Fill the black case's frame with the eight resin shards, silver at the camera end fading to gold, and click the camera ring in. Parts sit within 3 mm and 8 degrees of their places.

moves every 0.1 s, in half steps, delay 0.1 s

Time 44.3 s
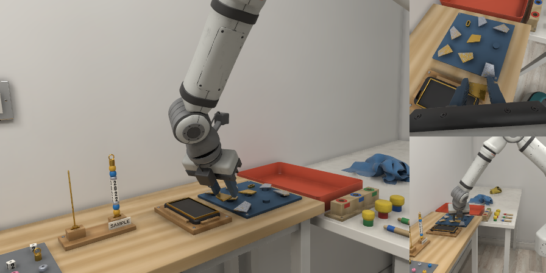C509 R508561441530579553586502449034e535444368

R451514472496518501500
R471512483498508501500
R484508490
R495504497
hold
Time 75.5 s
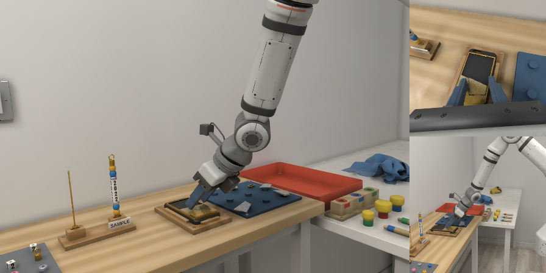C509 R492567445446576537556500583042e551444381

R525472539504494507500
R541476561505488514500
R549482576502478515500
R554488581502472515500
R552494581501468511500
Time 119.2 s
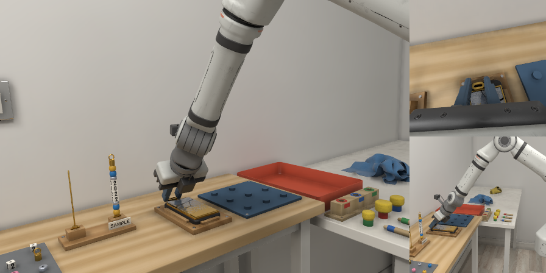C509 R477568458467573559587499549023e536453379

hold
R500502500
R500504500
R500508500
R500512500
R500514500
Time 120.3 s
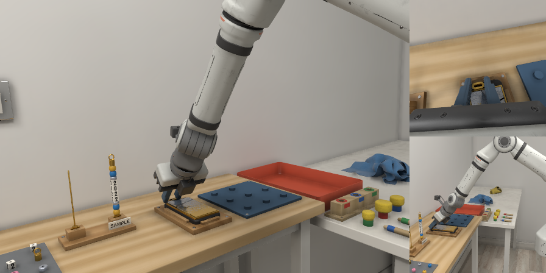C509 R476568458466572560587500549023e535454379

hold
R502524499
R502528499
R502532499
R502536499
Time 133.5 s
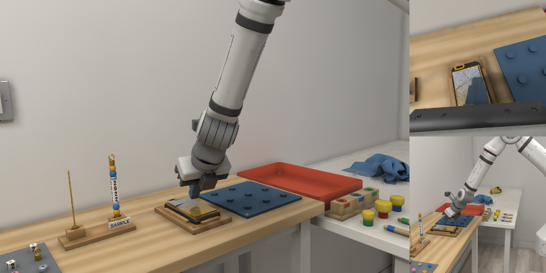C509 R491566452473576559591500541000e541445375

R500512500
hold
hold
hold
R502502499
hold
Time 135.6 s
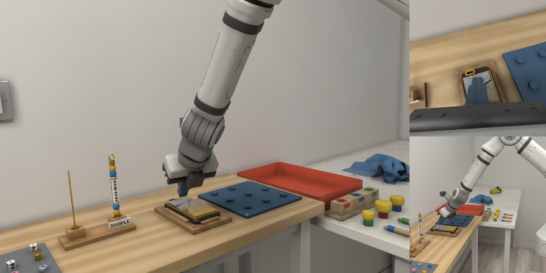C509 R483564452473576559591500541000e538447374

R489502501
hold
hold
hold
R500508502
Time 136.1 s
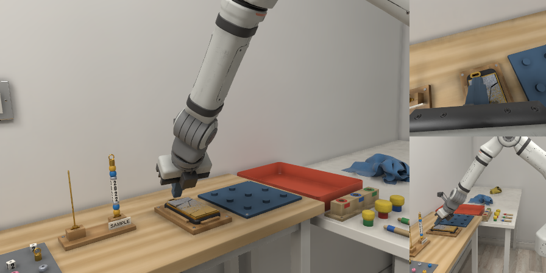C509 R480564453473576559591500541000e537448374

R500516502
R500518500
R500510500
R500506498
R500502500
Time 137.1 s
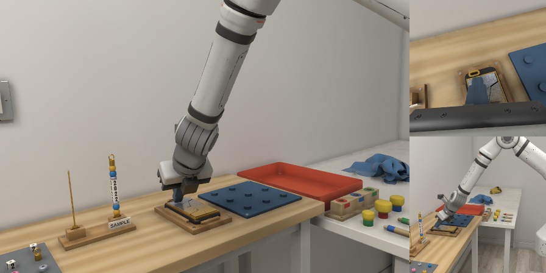C509 R481567453473576559591500541000e536450376

R502498500
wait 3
R500488500
R503476497500500500540
R511466482500502500540
R524466463500502500540
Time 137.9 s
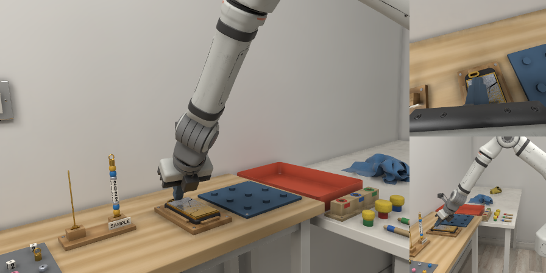C509 R481565453473576559591500541000e537448375

R538468437500502500540
R550470422500500498540
R555474411500500498540
R555478411500500500540
R547484427500500502540
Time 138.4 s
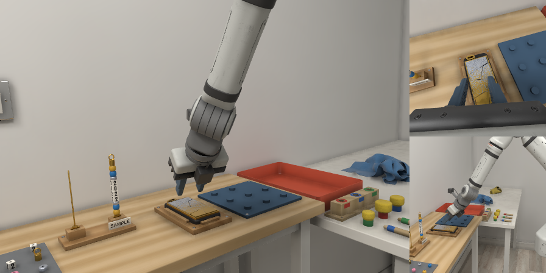C509 R491557438474576560591499541043e543436365

R534488447498500501537
R521494466
R511494480
R506498491
R502498499500498500500
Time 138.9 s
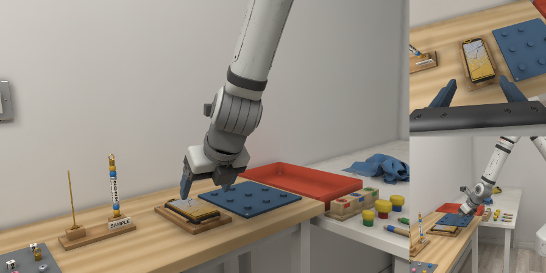C509 R498554425473576559591501541088e548429358

R500500500
hold
hold
hold
hold
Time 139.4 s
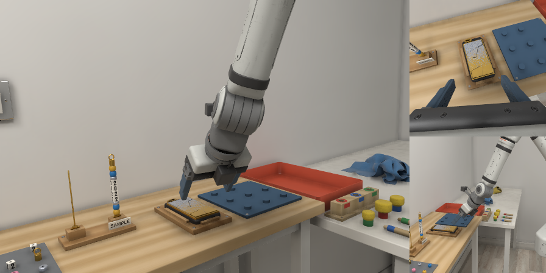C509 R499554425473576559591501542089e548429358

hold
hold
hold
hold
hold
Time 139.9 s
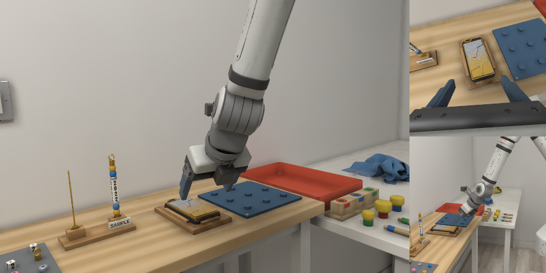C509 R499554425473576559591501542089e548429358

done
